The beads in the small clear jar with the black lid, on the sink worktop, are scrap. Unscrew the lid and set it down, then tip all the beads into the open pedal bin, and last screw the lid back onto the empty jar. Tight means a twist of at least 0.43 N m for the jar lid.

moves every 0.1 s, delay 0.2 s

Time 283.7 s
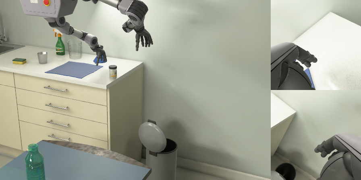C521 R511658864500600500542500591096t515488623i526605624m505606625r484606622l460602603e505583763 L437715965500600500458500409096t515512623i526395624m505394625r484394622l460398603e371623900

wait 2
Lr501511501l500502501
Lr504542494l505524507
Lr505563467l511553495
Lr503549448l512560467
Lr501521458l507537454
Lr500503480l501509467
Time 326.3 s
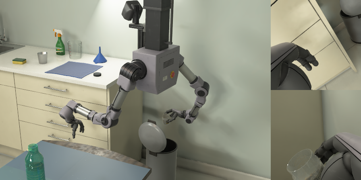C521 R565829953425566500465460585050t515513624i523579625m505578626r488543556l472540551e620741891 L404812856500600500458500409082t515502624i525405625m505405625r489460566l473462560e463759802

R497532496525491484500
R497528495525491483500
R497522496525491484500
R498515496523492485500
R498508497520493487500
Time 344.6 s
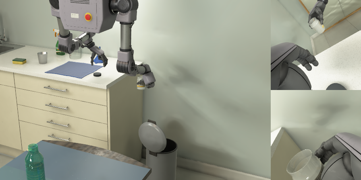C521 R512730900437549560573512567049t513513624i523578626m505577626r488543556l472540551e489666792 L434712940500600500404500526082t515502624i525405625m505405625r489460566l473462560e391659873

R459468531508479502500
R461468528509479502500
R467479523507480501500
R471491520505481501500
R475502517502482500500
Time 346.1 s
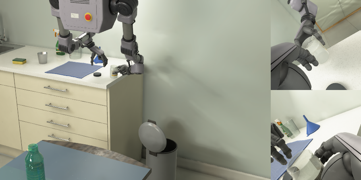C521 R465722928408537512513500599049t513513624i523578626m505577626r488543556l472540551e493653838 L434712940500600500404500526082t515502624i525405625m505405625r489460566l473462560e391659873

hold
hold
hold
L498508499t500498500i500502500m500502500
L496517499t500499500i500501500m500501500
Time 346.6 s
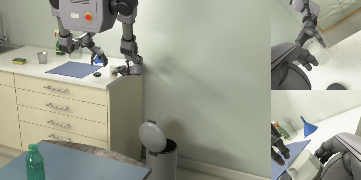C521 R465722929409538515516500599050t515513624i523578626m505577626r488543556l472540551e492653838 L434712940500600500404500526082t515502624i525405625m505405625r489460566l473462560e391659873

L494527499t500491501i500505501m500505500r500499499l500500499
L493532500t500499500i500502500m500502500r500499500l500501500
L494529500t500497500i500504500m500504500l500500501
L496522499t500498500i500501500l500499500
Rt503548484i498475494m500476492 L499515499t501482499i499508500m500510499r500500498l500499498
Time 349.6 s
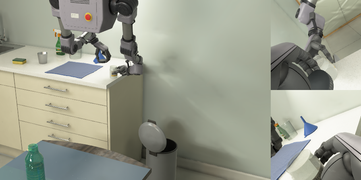C521 R465722929409537515516500599049t514513624i523578626m505577626r488543556l472540551e492653838 L445703935505600499404505529049t514487624i523424626m505422625r488459556l473461552e397661870

L523507491499502498500r500499500l500499499
L513508494
L506508497500500499500
L502507498
L501507498
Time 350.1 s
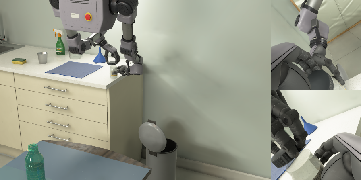C521 R465722929409538515516500599049t514513624i523578626m505577626r488543556l472540551e492653838 L461705929509599496406510533049t514487624i523424626m505422625r488457556l472460550e409660867

L502505499
L504503499
L505501498
L504501498501500502500
L504503498502500504500
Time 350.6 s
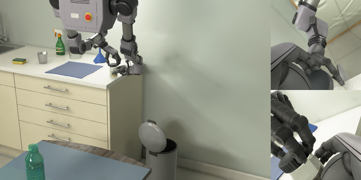C521 R465722929409538515516500599050t514513624i523578626m505577626r488543556l472540551e492653838 L462708929510599496406511533049t514487624i523424626m505422625r488457556l472460550e410660866

L503505498502500506500
L501506498502500506500
L499507499502500504500
L499505499501500502500
Lt506456487i498521495
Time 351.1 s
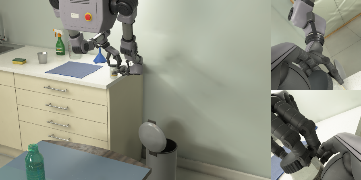C521 R465722929409538515516500599049t514513624i523578626m505577626r488543556l472540551e492653838 L463710928502600499406502533049t514488624i523425625m505423625r488457556l472460550e414659865

Rt500548484
hold
L500501500500503500500
L500501500500523501500
L499501500500544501500
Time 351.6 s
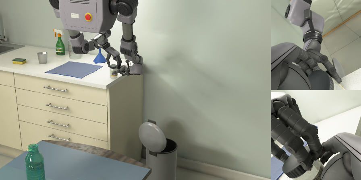C521 R465722929409537515516500599049t514513624i523578626m505577626r488543556l472540551e492653838 L463711928500600500406500533049t515488624i523425625m505423625r488457556l472460550e415659864

L500501500500553500500
L500501500500556500500
L500501500500557500500
L501501499500556500500
R499503496500499500500 L501501499500557501500t501455486m500520493
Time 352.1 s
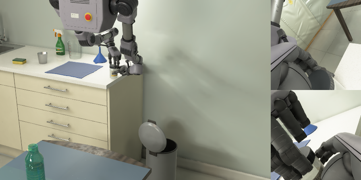C521 R465722929409538515517500599049t514513624i523578626m505577626r488543556l472540551e492653838 L463711928500600500453500588049t517488624i523424625m505424625r488457556l472460550e425648880

L501501499500553501500t500465492i499517496m500516495
L502500498500541500500t500488499i500506499m500506499
L502500498500524500500t501500500i500500501m500501500
L501501499501510500500t500501500i500499500m500499500
hold
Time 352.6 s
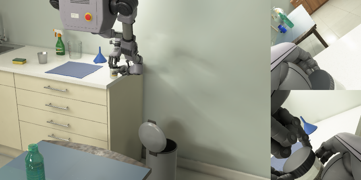C521 R465722929408537515516500599049t513513624i523578626m505577626r488543556l472540551e492653838 L462711928500600499544500590050t517488624i523424625m505423625r488457556l472460550e441631887

R499504496 L501501498500501500500t499501500
L501500499500497500500t499503500i500499500m500498500
L501500499500480500500t499505500i501495500m500494500r500501503l500501503
L500501499500463500500t498505500i501491500m500489500r500502506l500501504
L499501500500454500500t498502500i501492500m500493500r500503507l500501505
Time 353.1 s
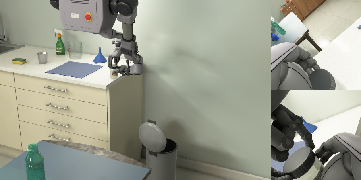C521 R465722929408537515516500599049t513513624i523578626m505577626r488543556l472540551e493653838 L463711928500600500550500587055t518491624i523421626m505421625r488457556l472460550e442631887

L498501499500452500500t498500500i500496500m500497500r500501505l500501505
L498501499499452500500t499499500r500500504l500501504
L499501499499452500500i500501500m500501500l500501503
L499501499500452499500t500499500
L499501499500451499500l500500501
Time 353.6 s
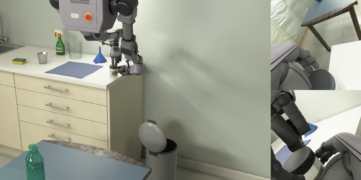C521 R465722929408537515516500599049t513513624i523578626m505577626r488543556l472540551e493653838 L463711928500600500473500596068t515495624i524412626m505412626r489460564l473462557e430643883

Rt503548484 L498501499500452500500
L499500499500456499500
L499500499500472499500
hold
L500500500500499500500
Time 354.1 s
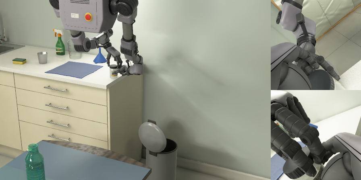C521 R465722929408537515516500599049t513513624i523578626m505577626r488543556l472540551e493653838 L463711928500600500409500541066t515494624i524413626m505413626r489460566l473462559e416658867

Lt500498500m500502500
Lt500495500i500503500m500505500
Lm500505500
Lt500495500i500504500m500505500
Lt500496500i500504500m500505500
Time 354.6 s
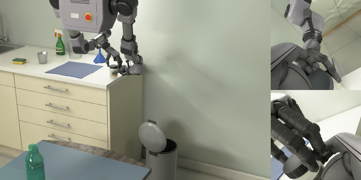C521 R465722929408537515516500599049t513513624i523578626m505577626r488543556l472540551e493653838 L463711928500600500406500533063t515492624i524413626m505415626r489460566l473462559e415659864

Lt500501500i500504500m500505500
Li500504500m500505500
Li500505500m500500499
Li500505500
Li499506500
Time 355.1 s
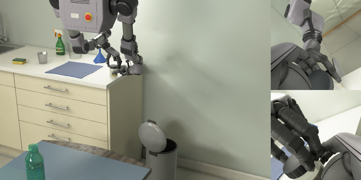C521 R465722929408537515516500599049t513513624i523578626m505577626r488543556l472540551e493653838 L463711928500600500406500533055t515491624i523420626m505422626r489460566l473462559e415659864

Lt500492500i500504500m500504500
Lt501475497i499512498m500512498r500500498l500500498
Lt502461491i498519495m500518495r500500497
Lt503457488i498522494m500520494l500500497
Lt504456487i498524494m500522493r500500497
Lr500500497l500500498
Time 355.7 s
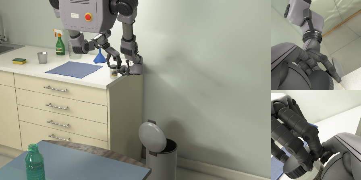C521 R465722929408537515516500599049t513513624i523578626m505577626r488543556l472540551e493653838 L463711928500600500406500533049t515488624i523424626m505423625r489460563l473462557e415659864

Ll500500498
Lr500499497l500500498
hold
L500500500500504500500r500499497l500499498
L500501500500523500500
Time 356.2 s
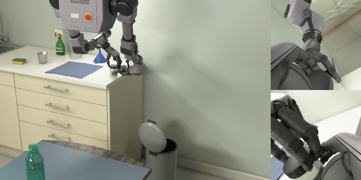C521 R465722929408537515516500599049t513513624i523578626m505577626r488543556l472540551e493653838 L463711928500600500406500533049t515487625i523424626m505423625r488459559l473462554e415659864

L500501500500544500500
L501501500500554500500r500499499l500499498
L501501499500556500500
L501501499500557500500
L501501499499557500500
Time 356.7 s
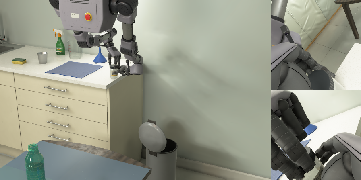C521 R465722929408537515516500599049t514513624i523578626m505577626r488543556l472540551e493653838 L462711928500600501443499583049t517487625i523424626m505423625r488458556l472461551e422652876

L502500499499557500500
L502500498500554500500t501466492i499518496m500516495
L502500498500540500500t500488499i500506499m500506499
L502500498500524501500t500501500i500499500m500501500
L501501498500511501500m500499500
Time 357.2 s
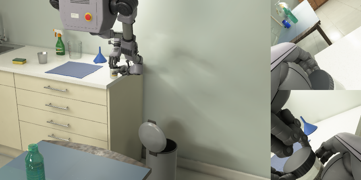C521 R465722929408537515516500599049t514513624i523578626m505577626r488543556l472540551e493653838 L462711929501600500539500592049t517488625i523424626m505423625r488457556l472460551e439633887

Lt499501500
L501500498i500501500m500499500
L501500498500497500500t499502500i500498500m500498500
L501501499500480500500t498505500i501494500m500493500r500501503l500501502
L500501499500462500500t498507499i501490499m500491500r500502506l500501504
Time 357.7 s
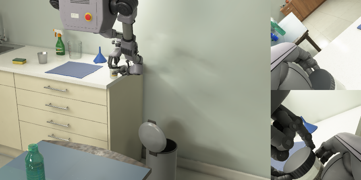C521 R465722929408537515516500599049t513513624i523578626m505577626r488543556l472540551e493653838 L463711928500600500551500586055t518490625i523421626m505421625r488457556l472460551e442630887

L498500500500454500500t498503500i501493500m500494500r500502507l500501504
L498501499500452500500t499500500i500497500m500498500r500501505l500501505
L499501499500453500500t500498500i500501500r500501504l500501505
L499501499500452499500t500498500
L499500499499453499500
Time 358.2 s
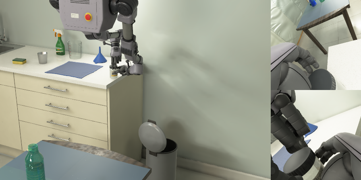C521 R465722929408537515516500599049t513513624i523578626m505577626r488543556l472540551e493653838 L463711929499600501481499598068t515495625i524412626m505413625r489460564l473462557e433640885

L498501499499453499500
L499501499500452499500
L499501499500455500500
L499500499500472500500
L499500499500490499500
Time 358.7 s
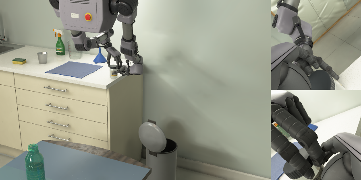C521 R465722929408537515516500599049t513513624i523578626m505577626r488543556l472540551e493653838 L463711928500600500412500548066t515494625i524413625m505413625r489460565l473462559e418656870

hold
Li500502500m500502500
Lt500496500i500505500m500505500
Lm500505500
Lt500496500i500505500m500505500
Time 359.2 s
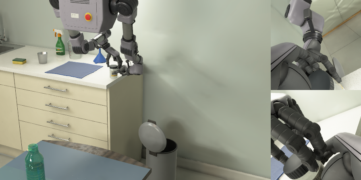C521 R465722929408537515516500599049t514513624i523578626m505577626r488543556l472540551e493653838 L463711928500600500405500533065t515494625i524414625m505414625r489460565l473462559e415659864

Lt500501500i500505500m500505500
Li500505500m500505500
Li500505500m500505500
Li500505500m500501500
Lt500492500i500503500m500504499
Lt501475497i499510498m500511497r500499498l500500498
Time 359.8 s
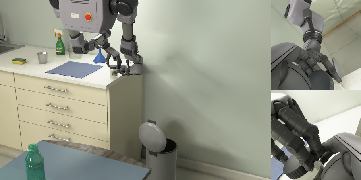C521 R465722929408537515516500599049t514513624i523578626m505577626r488543556l472540551e493653838 L463711928500600500406500533055t515492625i523423625m505422626r489460565l473462559e415659864

Lt502461491i499518496m500518494r500500497
Lt503458489i498521495m500520493r500500497l500500497
L500500500500504500500t503457487i498524494m500523492r500500497
L500500500500523500500r500500497l500500498
L500501500500544500500r500500497l500500498
L501501500500554500500r500499497l500500498
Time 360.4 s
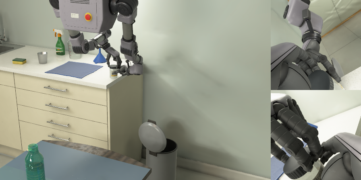C521 R465722929408537515516500599049t514513624i523578626m505577626r488543556l472540551e493653838 L463711928500600500408500539049t515488625i523424625m505423625r489460561l473462556e415659865

L501500500500557500500
L501500500500556500500r500499498l500499498
L502500500500557500500
L502500499500553500500
L502500498500547500500r500499499l500499499
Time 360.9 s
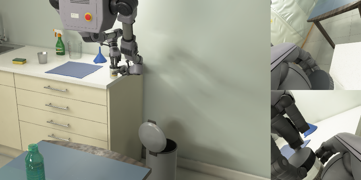C521 R465722929408537515516500599049t514513624i523578626m505577626r488543556l472540551e493653838 L462711929500600500481500598049t517488624i523424625m505424625r488459557l473462553e429644883

L500500498500528501500t497457487m500521493l500499499
L500500499500511501500t493456487m500520493r500499499
hold
L501500499t491456487l500499499
L501500499500503500500
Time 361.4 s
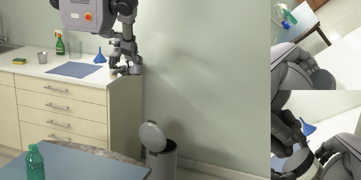C521 R465722929409537517518500598048t513513624i523578625m505576625r488543556l472540551e492653837 L463711928500600500533500594049t523488625i523424625m505426625r488458556l472461552e439632888

L501500499500506500500t490456487
L501500499500509499500
L501500498500508499500
Rt502537490i499481496m500483495 L501500498t496467492i499518496m500515495
Rt500513498i500494499m500494499 L501500499500502500500t497488499i500506499m500505499
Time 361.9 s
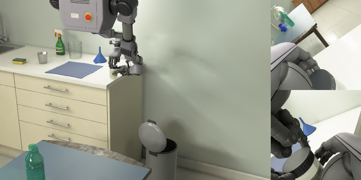C521 R465722929409537517518499598048t513513624i523577625m505576625r488543556l472540551e492653837 L462711929500600500538500592049t521488625i523424625m505426625r488457556l472460551e440631888

R497502496t500499500i500501500m500500501 L501500499500501500500t500501500i500499500m500499500
Rm500501500
Ri500500501 Lt499501500
Rt500499500i500500501m500500499 Li500501500m500499500
Rt500497500i500501500m500501500 Lt500503500i500499500m500497500
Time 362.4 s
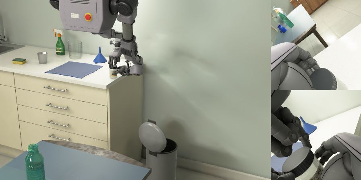C521 R465723929409538516517500599053t514511624i523580625m505578625r488543556l472540551e492653837 L463711928500600500539500592053t522490625i523421625m505424625r488457556l472460551e440631888

Rt500495499i500505499m500505500r500499503l500499502 Lt498504500i501495500m500493500r500501503l500501502
Rt501494500i501509499m500510501r500499505l500498505 L500501500500497500500t496504500i501491500m500490500r500502506l501502505
Rt501494500i501511499m500513500r500499505l501498505 L500501500500480500500t495505500i501488500m500489500r500502506l501502506
Rt501493500i501510500m500511500r500499505l500499505 L499500500500463500500t496506500i501490500m500490500r500501506l500502505
Rt501493500i501509500m500509500r500499504l500500504 L499500500500455500500i500496500l500501504
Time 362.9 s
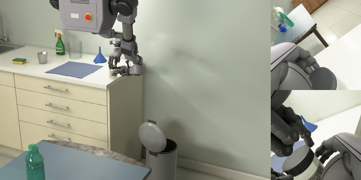C521 R464723928408538515516500599067t514506624i524588625m505587625r488542560l473538554e493653838 L463711928500600500535500594066t519495625i524413626m505415625r489459560l473461554e440631888

R501500499i500505500m500504500r500498504 L499501499500453500500r500500503
R504499499i500501500m500501500 L500501499500453500500
R508497498i500498500m500499500 L499500499499455499500t499501500i500499500m500498500
R514495497 L499496499499469499500
R520492496 L499491500500481499500
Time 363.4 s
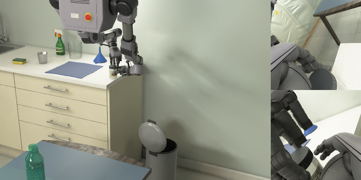C521 R465722928408538515516500599085t515498624i525598625m505597625r489540566l473538559e493653837 L463711928499600501454499589079t516500625i525407626m505407625r489460566l473463559e427646881

R525486496 L499483500500483499500
R526481495 L494477500500479500500
R529476494 L486473501500476500500
R531473494 L480470502500474500500
R524477496 L478469502499474500500
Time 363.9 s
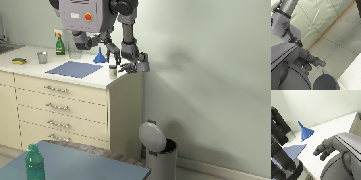C521 R478715926409538515516500599083t515497624i525596625m505596625r489540566l473538559e494657830 L461703928500600501421499561081t515501625i525406626m505405625r489460566l473463559e419655872

R516484497 L478470502499475500500
R507492499 L482476501500480500500
L487484500500487500500
R500500500 L493492500499493500500
hold
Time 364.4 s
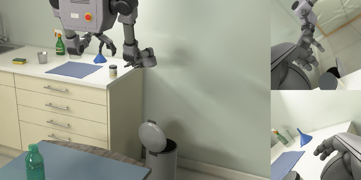C521 R487706925409538515516500599083t515497624i525596625m505596625r489540566l473538559e497660825 L450687929500600501403500523081t515501625i525406626m505405625r489460566l473463559e406661865

L501500501500500500500
R500500500
L500500500
hold
hold
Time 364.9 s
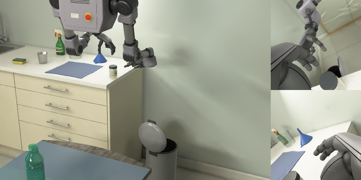C521 R487706925408538515516500599083t515497624i525596625m505596625r489540566l473538559e497660825 L449686929500600500402500519081t515501625i525406626m505405625r489460566l473463559e404662864

hold
hold
hold
hold
hold
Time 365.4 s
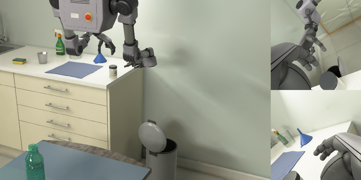C521 R487706925408538515516500599083t515497624i525596625m505596625r489540566l473538559e497660825 L449686929500600500402500519081t515501625i525406626m505405625r489460566l473463559e404662864

done
